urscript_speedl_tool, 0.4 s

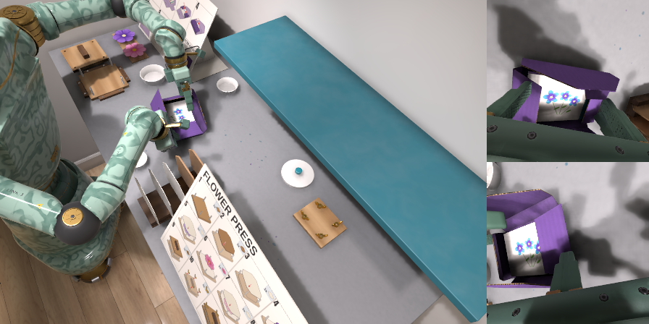R -178 832 642, 24 86 45, 34 36 -87, 0. L -154 798 776, 15 94 -30, 35 -33 -88, 110. Base. Camera 870, 4 83 55, 100 -5 0

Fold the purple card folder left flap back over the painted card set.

speedl(in_tool([-0.003, -0.001, 0.003, 0.02, 0.00, 0.00]), a=5) # right
rq_move(255) # right
speedl(in_tool([-0.003, 0.031, 0.067, 0.39, -0.01, 0.01]), a=5) # left
rq_move(0) # left
set_base([0.000, 0.000, 0.000])
